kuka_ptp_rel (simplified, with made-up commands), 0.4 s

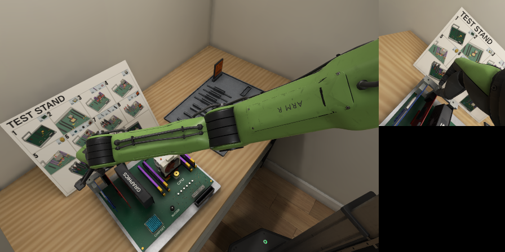R joints 20 33 61 -62 52, 522 -530 113, -4 -3 -100, 51 -86 1, 4, tips 14 33 125, 16 58 126, 6 45 69, -10 41 62. Torso joints 889. Base. Camera 390 -117 730, -25 -57 -78, -91 41 0

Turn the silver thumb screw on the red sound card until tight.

PTP_REL {A1 -0.05, A2 0.03, A3 0.05, A4 0.00, A5 0.04}
GRIP(6.4)
SET_thumb({thumb_x -10.0, thumb_y -0.4, thumb_z 0.0})
SET_index({index_x 8.8, index_y 0.2, index_z -0.2})
